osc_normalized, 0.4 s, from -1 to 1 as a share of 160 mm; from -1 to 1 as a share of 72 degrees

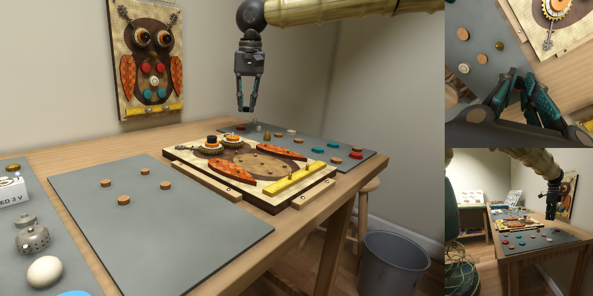R 793 -355 876, 1 0 -100, 74 67 0, 19. Camera 288 202 1008, 69 -64 -34, -67 -74 3

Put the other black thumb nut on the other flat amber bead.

[-0.287, 0.460, 0.000, -0.001, 0.004, 0.255, 1.00]
